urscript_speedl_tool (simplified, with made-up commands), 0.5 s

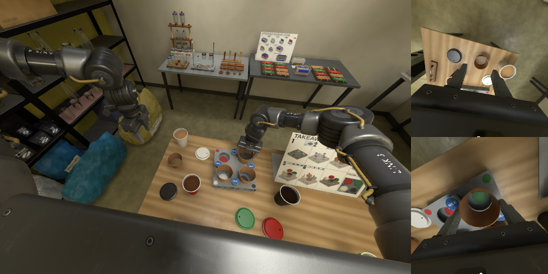R 228 677 396, 0 100 0, 93 0 -36, 84. L -265 465 371, 0 100 0, 18 0 98, 55. Base. Camera 775, 0 80 61, 100 0 0

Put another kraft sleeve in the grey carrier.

right: speedl(in_tool([0.000, 0.000, 0.008, 0.00, -0.01, 0.00]), a=5)
right: rq_move(71)
left: speedl(in_tool([0.000, 0.000, 0.000, 0.00, 0.00, 0.00]), a=5)
left: rq_move(128)
set_base([0.000, 0.000, 0.000])
